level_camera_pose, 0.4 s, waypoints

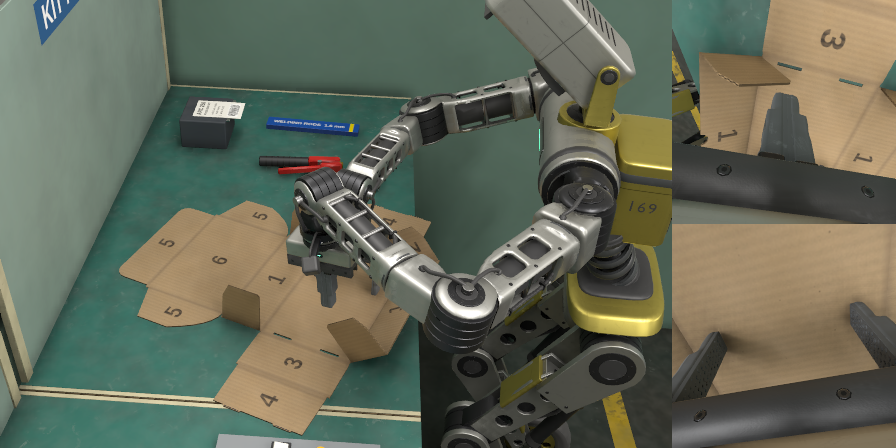R 50 1013 1161, 0 100 0, -91 0 41, 109. L 14 895 976, 9 99 -4, -91 10 41, 0. Base. Camera 1028, 2 60 80, 100 -3 0
R513753540500600500409500541109 L504724494509599496409510541000 B500500500

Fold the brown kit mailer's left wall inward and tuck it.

R513755540500600500409500541110 L484725502501600500409501541000
